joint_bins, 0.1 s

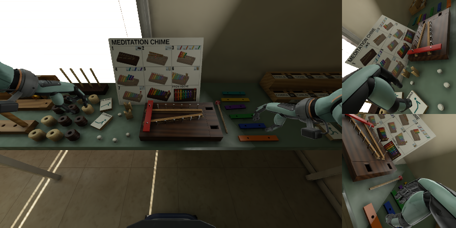R joints 56 112 -43 130 99 -47 40, 469 -318 891, 0 0 -100, 93 36 0, 35, tips 13 16 105, 18 63 105, 3 63 106. L joints 67 105 -41 120 122 -62 20, 492 302 949, 0 0 -100, -82 58 0, 17, tips 12 -19 105, 12 -60 106, 5 -37 62. Torso joints 133. Base. Head 0 34. Camera 227 1 1233, 64 0 -77, 0 -100 0

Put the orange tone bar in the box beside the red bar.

124 131 125 128 117 132 140 110 128 128 128 128 128 128 128 128 128 128 128 128 128 128 128 128 53 128 128 128 128 128 128 128 128 128 128 128 128 128 128 128
